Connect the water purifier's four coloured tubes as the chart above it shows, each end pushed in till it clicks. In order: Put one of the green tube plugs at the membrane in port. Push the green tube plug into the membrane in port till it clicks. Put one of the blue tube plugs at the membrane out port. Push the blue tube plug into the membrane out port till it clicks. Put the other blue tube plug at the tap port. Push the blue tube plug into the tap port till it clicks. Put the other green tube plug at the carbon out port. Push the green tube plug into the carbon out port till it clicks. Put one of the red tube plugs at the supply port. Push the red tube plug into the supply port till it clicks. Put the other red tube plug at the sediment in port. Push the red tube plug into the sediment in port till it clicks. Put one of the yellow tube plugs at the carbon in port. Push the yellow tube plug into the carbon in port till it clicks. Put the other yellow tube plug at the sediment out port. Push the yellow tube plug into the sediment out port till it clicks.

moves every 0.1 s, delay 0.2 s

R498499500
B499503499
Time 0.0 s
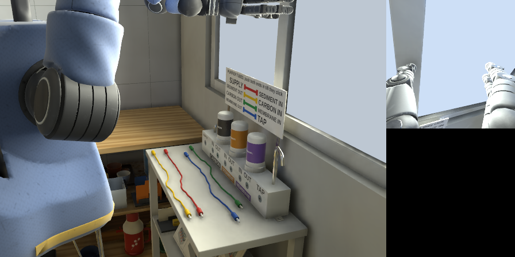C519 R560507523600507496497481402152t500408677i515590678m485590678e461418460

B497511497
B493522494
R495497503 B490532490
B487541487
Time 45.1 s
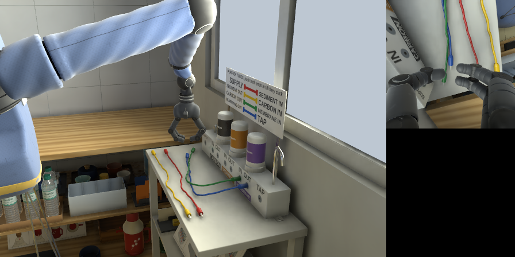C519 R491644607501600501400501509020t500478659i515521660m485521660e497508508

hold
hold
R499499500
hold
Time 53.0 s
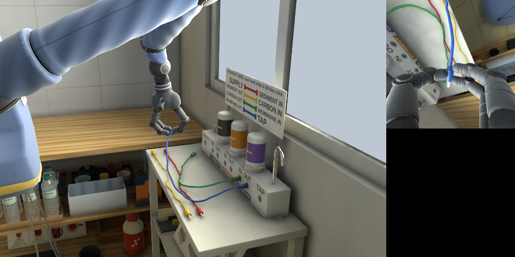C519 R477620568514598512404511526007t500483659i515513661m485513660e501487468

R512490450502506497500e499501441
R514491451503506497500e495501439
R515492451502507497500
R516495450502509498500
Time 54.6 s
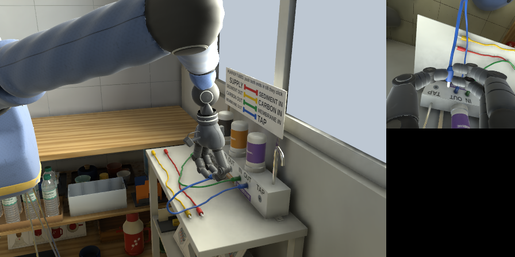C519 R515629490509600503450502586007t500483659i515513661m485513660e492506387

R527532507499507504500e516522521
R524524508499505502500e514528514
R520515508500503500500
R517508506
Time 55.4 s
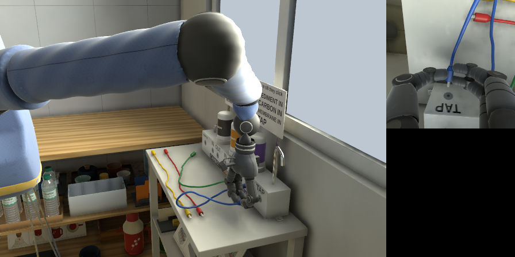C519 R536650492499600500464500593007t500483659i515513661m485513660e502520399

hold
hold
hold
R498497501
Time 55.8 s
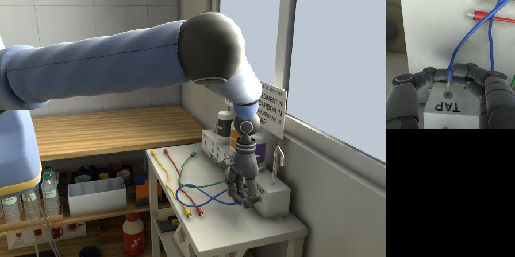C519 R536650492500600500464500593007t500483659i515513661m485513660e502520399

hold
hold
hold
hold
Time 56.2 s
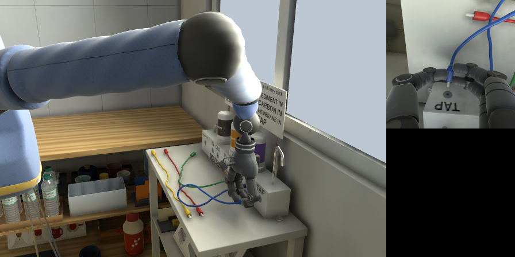C519 R536650492500600500464500593007t500483659i515513661m485513660e502519399

hold
hold
hold
R500499501
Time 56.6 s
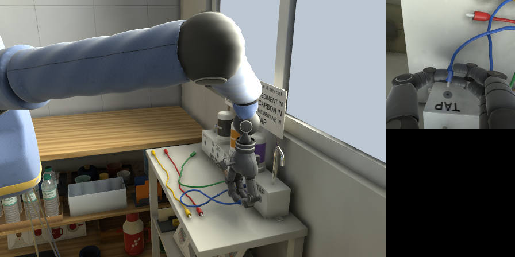C519 R536650492500600500464500593007t500483659i515513661m485513660e502519399

R506500504500499500500
R511500506500498500500
R511499506
R509498504
R508498503
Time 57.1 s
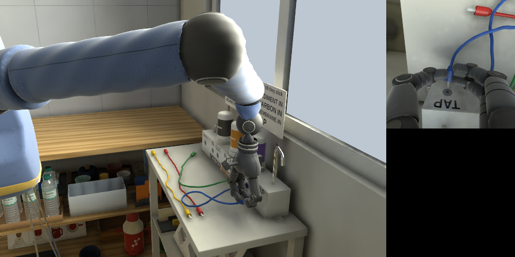C519 R540650494500600500462500593007t500483659i515513661m485513660e503520403

R506498502
R503499502
hold
hold
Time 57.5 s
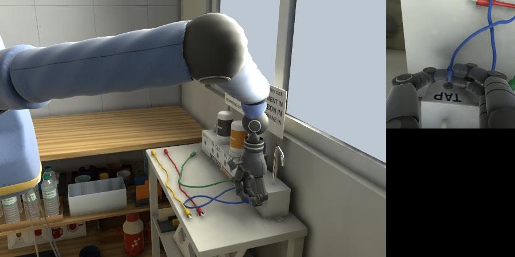C519 R543650495500600500462500593007t500483659i515513661m485513660e504520404

hold
R502498502t500516490i500486492m500487493
R505498502t500517489
R505498503i500485491
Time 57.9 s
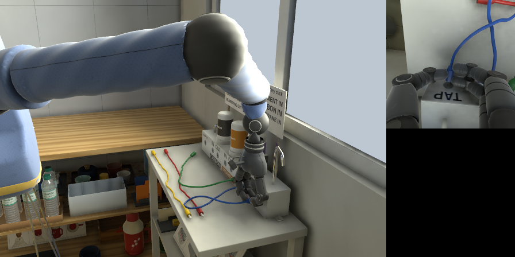C519 R544650495500600500463500593007t500483659i515513661m485513660e504520404

R503498503m500486492
hold
hold
R500499501t500513492i500489494m500489495
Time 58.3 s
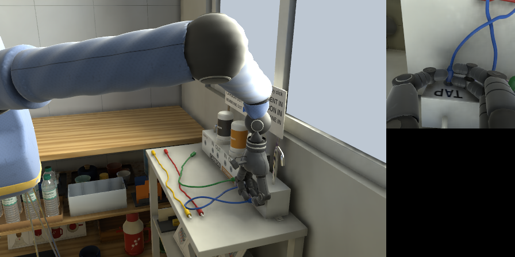C519 R545650496500600500463500593007t500483659i515513661m485513660e504520405

R499499501t500505497i500496498m500496498
R496499500t500499500i500501500m500501500
R493499499t500498500i500502500m500502500e499499498
R491499498t500496500i500504500m500504500
R491499498t500495500i500505500m500505500
Ri500505500m500505500
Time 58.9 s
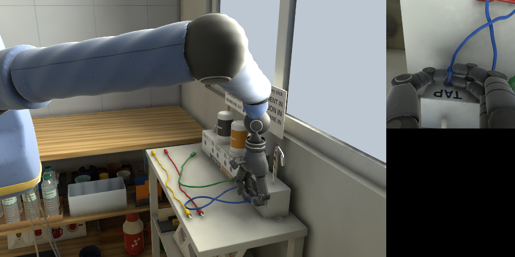C519 R544650495500600500462500593009t500482659i515513661m485514660e504520404

R498498499t500499500m500503500
R499498500t500501500
Rt500502500
hold
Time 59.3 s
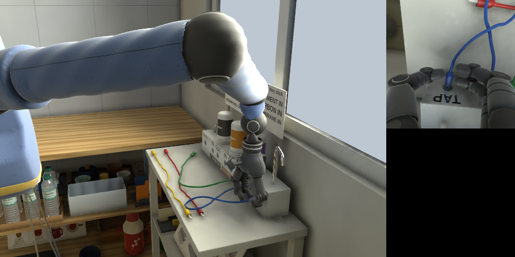C519 R542651495500600500462500593019t500478659i515519661m485519660e504520403

hold
Rt500504500i500495499m500495500
Rt500505500i500494499
Rm500495500
Rt500504500i500495500m500494500
Rt500498499i500495500m500499499
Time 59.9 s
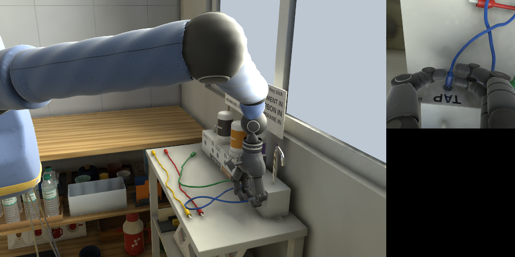C519 R542651495500600500462500593010t500483659i515515660m485515661e504520403

Rt500498499i500495500m500500499
Ri500494499
Ri500494500
Ri500494499
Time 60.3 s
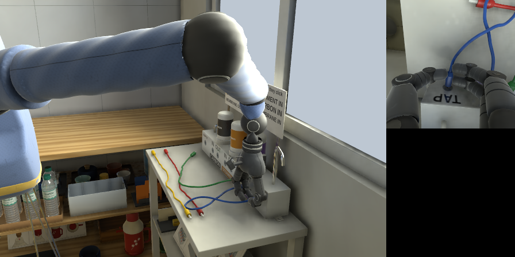C519 R542651495500600500462500593009t500482659i515512661m485514660e504520403

Ri500494499
Rt500504499i500496498m500497499
Rt500505498i500497497
Ri500497497
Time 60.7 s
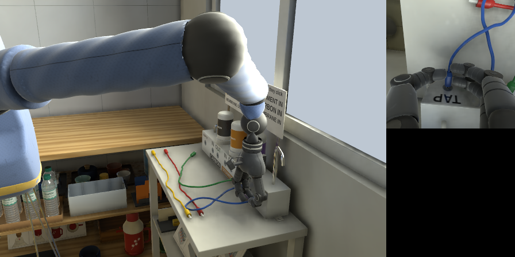C519 R542651495500600500462500593008t500481659i515508661m485514660e504520403

Rt500505498i500496497m500497499
Rt500505498i500495497
Rt500506498
Rt500506497i500494497m500496499
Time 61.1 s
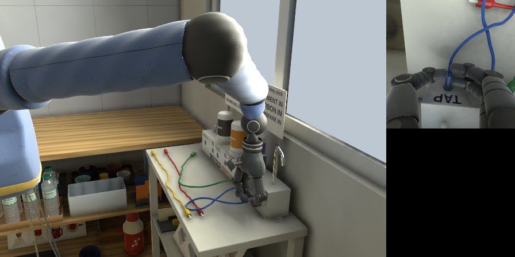C519 R542651495500600500462500593006t500482659i515508661m485513660e504520403

Rt500507497
Ri500493496m500495498
R502498502t500508496i500493496
R505499502i500492495m500494497
R506499503t500509495
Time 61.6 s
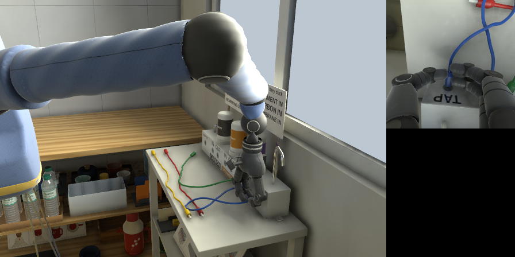C519 R542651495500600500462500593005t500483659i515508661m485512660e504520404

R506498504i500492495
R507498504t500510495i500492495m500493497
R506499503i500492496
R505499503t500510494i500491495m500492496
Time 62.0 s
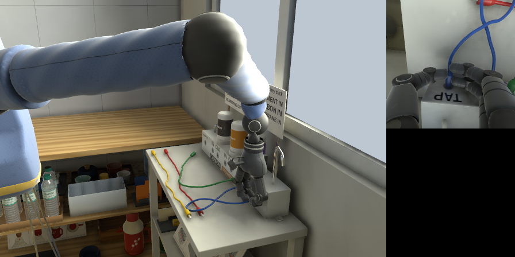C519 R544650495500600500463500593004t500483659i515507661m485513660e504520405

R504499503t500511494
R502499502i500490494m500491496
R499498501t500512494
R497498500
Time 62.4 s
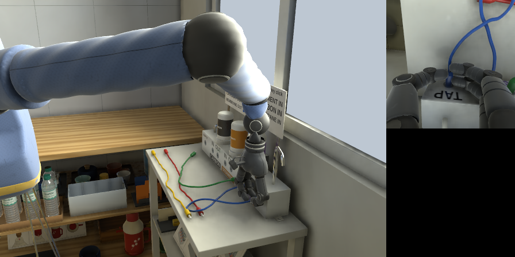C519 R544651495500600500463500593004t500484659i515507661m485513660e504520405

R495499500t500513493i500489494m500490495
Rt500513492i500489493m500489495
Rt500514492i500489493
Rt500515491i500488493m500489494
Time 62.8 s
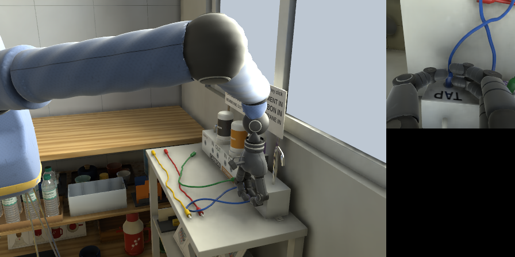C519 R543650495500600500463500593003t500484659i515506661m485512660e504520404

Ri500486491m500488494
Rt500516491
hold
R497498500t500511493i500494494m500492496
R497497501t500501497i500506497m500501498
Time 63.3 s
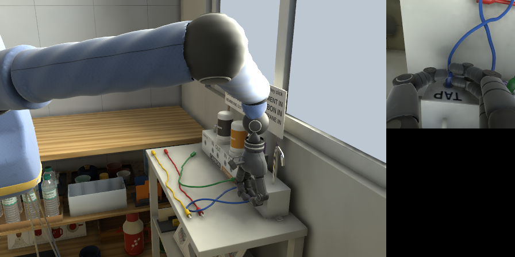C519 R543650495500600500463500593003t500484659i515506661m485512660e504520404

Rt500495500i500513498m500507500
R497495501t500494500i500513498m500509500
R494487500501498499500t500494501i500510500m500508501
R489479500501496497500t500497500i500504501m500503501e493489487
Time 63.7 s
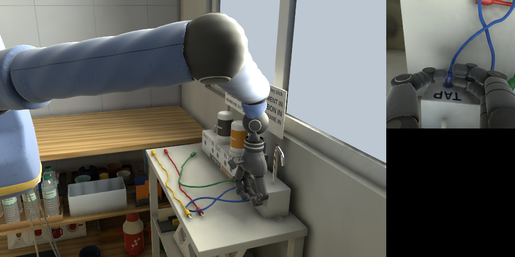C519 R543650495500600500462500593011t500481659i515515659m485516659e504520404

R480471507502494495500
R472468518503493494500t500501499
R470475532503492493500t500501500
R470486542503492494500e505490521
